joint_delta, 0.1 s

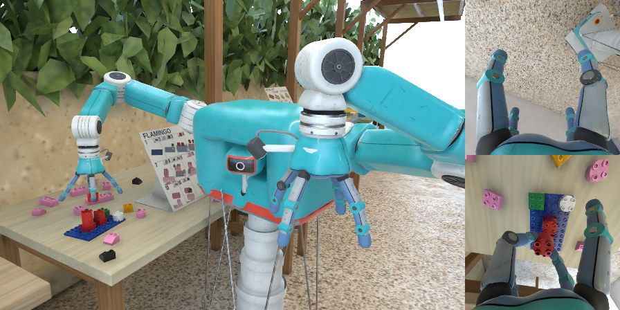R joints 103 85 -105 120 100 -68 -22, 406 -347 99, 1 0 -100, 31 95 0, 26, tips 0 -19 123, 82 0 119, 0 20 123, -86 0 117. L joints 65 87 -29 103 -76 115 -53, 403 432 274, 0 0 -100, 0 -100 0, 126, tips 0 73 123, 73 0 123, 0 -73 123, -73 0 123. Torso joints 322. Base. Camera 811 675 482, -68 -69 -24, -71 70 1

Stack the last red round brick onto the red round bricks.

R497495498528485509574485t500510495i495500502m500486494r500500500 B500500500
